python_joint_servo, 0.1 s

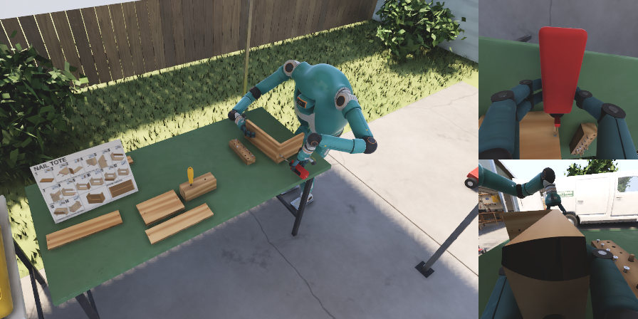R joints 49 39 -28 79 135 -66 -1, 499 -42 84, -6 100 -1, 100 6 -1, 11, tips 0 -15 144, 12 12 146, -12 13 146. L joints 46 77 -21 112 83 -83 -137, 469 322 71, 14 -19 -97, 99 8 13, 35, tips 0 26 145, 12 -26 146, -12 -26 146. Torso joints 424. Base. Camera 1545 1197 1359, -44 -58 -68, -83 56 5
right.servo_j([0.853, 0.680, -0.492, 1.378, 2.362, -1.144, -0.015])
right.gripper.move(0.011)
right.move_thumb(0.000, -0.015, 0.144)
right.move_index(0.012, 0.012, 0.146)
right.move_middle(-0.012, 0.013, 0.146)
left.servo_j([0.806, 1.349, -0.375, 1.953, 1.453, -1.451, -2.383])
left.gripper.move(0.035)
left.move_thumb(0.000, 0.026, 0.145)
left.move_index(0.012, -0.026, 0.146)
left.move_middle(-0.012, -0.026, 0.146)
torso.move(0.424)
base.move(0.000, 0.000, 0.000)

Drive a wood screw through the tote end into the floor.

right.servo_j([0.857, 0.664, -0.505, 1.390, 2.352, -1.123, -0.009])
right.gripper.move(0.000)
right.move_thumb(0.000, 0.022, 0.120)
right.move_index(0.012, -0.019, 0.128)
right.move_middle(-0.012, -0.016, 0.130)
left.servo_j([0.805, 1.340, -0.371, 1.977, 1.447, -1.428, -2.368])
left.gripper.move(0.020)
left.move_thumb(0.000, -0.014, 0.123)
left.move_index(0.012, 0.007, 0.133)
left.move_middle(-0.012, 0.007, 0.133)
